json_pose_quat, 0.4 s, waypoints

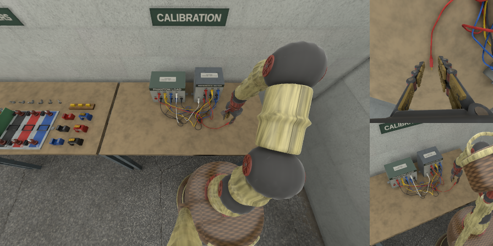R 482 -167 80, 4 -8 -100, 91 42 0, 35. Base. Camera 41 183 925, 46 -5 -88, -10 -100 0
{"arm": {"position": [0.482, -0.167, 0.080], "rotation": [0.037, 0.536, 0.843, -0.023], "gripper": 0.035}, "base": [0.000, 0.000, 0.000]}

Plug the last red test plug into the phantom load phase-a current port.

{"arm": {"position": [0.480, -0.164, 0.020], "gripper": 0.022}}
